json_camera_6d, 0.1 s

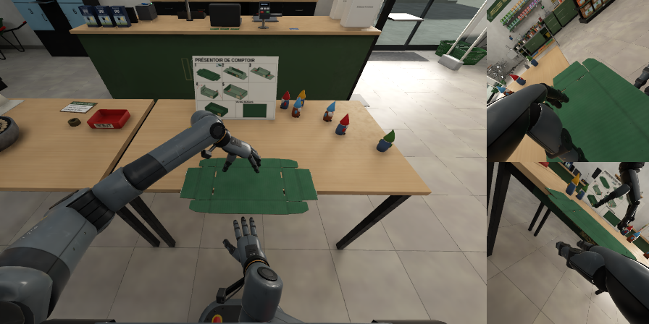R 4 299 590, -2 61 80, -15 -79 60, 47, tips 71 87 86, 34 146 92, 6 156 98, -22 148 93. L -9 24 677, 0 67 74, -100 4 -4, 96, tips 17 13 122, 29 -107 123, 6 -107 125, -18 -107 121. Base. Head 0 48. Camera 1343, 0 -67 -74
{"right": {"position": [0.004, 0.299, 0.590], "rotation": [-0.989, 0.106, -0.105, -0.148, -0.789, 0.597], "gripper": 0.047, "thumb": [0.071, 0.087, 0.086], "index": [0.034, 0.146, 0.092], "middle": [0.006, 0.156, 0.098], "ring": [-0.022, 0.148, 0.093]}, "left": {"position": [-0.009, 0.024, 0.677], "rotation": [0.058, 0.744, -0.666, -0.998, 0.041, -0.042], "gripper": 0.096, "thumb": [0.017, 0.013, 0.122], "index": [0.029, -0.107, 0.123], "middle": [0.006, -0.107, 0.125], "ring": [-0.018, -0.107, 0.121]}, "base": [0.000, 0.000, 0.000], "head": [0.002, 0.839]}

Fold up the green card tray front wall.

{"right": {"position": [0.008, 0.287, 0.600], "rotation": [-0.987, 0.113, -0.111, -0.157, -0.787, 0.597], "gripper": 0.047, "thumb": [0.071, 0.087, 0.086], "index": [0.034, 0.146, 0.093], "middle": [0.006, 0.157, 0.098], "ring": [-0.022, 0.147, 0.093]}, "left": {"position": [-0.007, 0.049, 0.702], "rotation": [0.067, 0.743, -0.666, -0.998, 0.047, -0.048], "gripper": 0.096, "thumb": [0.017, 0.013, 0.122], "index": [0.029, -0.107, 0.124], "middle": [0.006, -0.107, 0.125], "ring": [-0.018, -0.107, 0.121]}, "base": [0.000, 0.000, 0.000], "head": [0.001, 0.839]}
